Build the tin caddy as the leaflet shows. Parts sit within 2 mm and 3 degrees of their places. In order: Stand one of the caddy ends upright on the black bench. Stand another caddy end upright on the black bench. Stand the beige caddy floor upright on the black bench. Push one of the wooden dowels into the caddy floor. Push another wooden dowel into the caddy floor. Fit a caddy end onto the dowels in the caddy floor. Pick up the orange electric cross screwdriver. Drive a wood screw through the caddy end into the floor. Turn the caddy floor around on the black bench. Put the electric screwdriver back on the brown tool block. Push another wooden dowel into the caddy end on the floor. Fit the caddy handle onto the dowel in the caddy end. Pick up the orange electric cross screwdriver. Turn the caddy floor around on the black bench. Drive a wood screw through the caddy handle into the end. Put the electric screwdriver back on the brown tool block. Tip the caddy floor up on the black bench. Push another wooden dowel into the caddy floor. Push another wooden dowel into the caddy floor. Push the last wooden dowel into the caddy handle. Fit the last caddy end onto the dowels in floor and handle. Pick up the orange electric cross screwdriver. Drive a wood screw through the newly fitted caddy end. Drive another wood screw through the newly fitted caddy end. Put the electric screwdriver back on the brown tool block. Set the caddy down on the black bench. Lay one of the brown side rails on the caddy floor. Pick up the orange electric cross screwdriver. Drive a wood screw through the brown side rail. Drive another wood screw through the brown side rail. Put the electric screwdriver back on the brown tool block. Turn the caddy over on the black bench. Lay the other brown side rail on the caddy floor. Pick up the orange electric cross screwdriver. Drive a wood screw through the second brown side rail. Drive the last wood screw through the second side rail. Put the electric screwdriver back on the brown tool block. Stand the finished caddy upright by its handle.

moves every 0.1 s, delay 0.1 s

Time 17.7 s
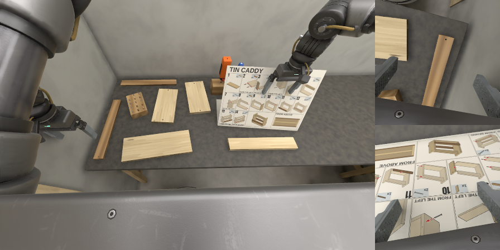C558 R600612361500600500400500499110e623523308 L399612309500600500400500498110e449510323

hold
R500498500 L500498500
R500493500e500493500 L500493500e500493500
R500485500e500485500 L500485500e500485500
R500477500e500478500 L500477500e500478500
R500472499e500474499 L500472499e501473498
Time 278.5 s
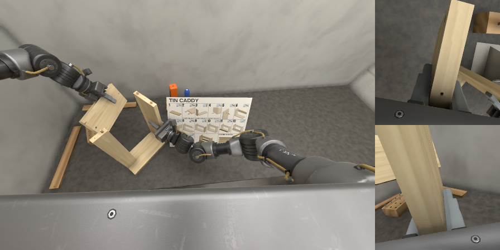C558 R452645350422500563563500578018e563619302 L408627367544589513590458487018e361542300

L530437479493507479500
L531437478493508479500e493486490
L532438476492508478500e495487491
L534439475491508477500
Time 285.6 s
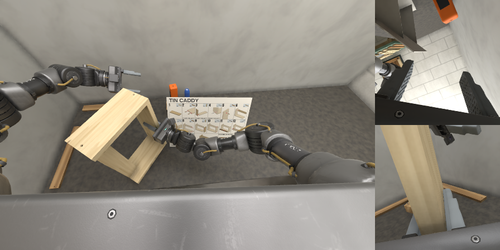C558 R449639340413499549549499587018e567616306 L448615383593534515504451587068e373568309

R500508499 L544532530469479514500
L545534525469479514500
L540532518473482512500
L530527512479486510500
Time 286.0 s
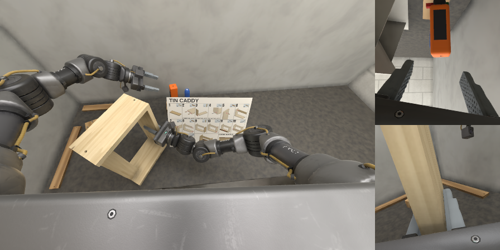C558 R449641340413500549549499587018e566616305 L465628394580557519484489598068e391569320

L518518506487491507500
R499498499496500502500 L508508502494495503500
hold
L500500498500500500500
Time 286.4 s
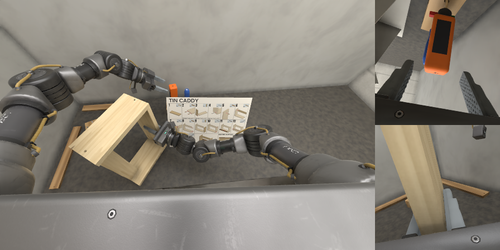C558 R449641340413500549549500587018e566616305 L470632395575564519476500597068e398569323

R501497499497500503500
R501498499
R501498499 L501499500
hold
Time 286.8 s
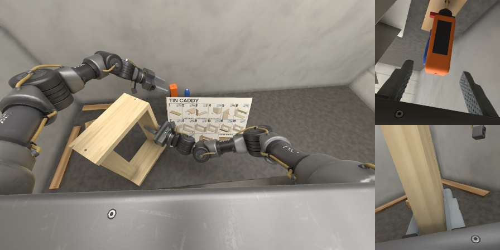C558 R449641340413500549549500587018e566617305 L470633395575564518476500597068e398569323

hold
L500499499
R500497498
hold
L500499499
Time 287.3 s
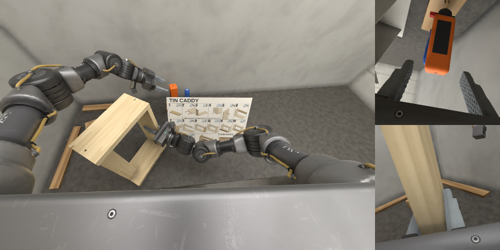C558 R449641340413500549549500587018e566617305 L470632395575564518476500597068e399569323

hold
hold
R500500500498500503500
R500503500499500505500
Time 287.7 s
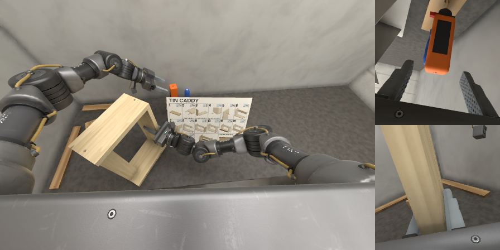C558 R449641340413500549549500587018e566617304 L470632395575564518476500597068e398569323

R500506499499500506500
R500506499
R500505499
R501502500497501502500
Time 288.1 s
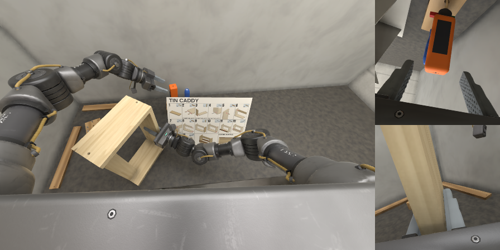C558 R448644339413495549549501587018e564619302 L470632395575564518476500597068e398569323

R501501500
hold
hold
L509506503499500501500
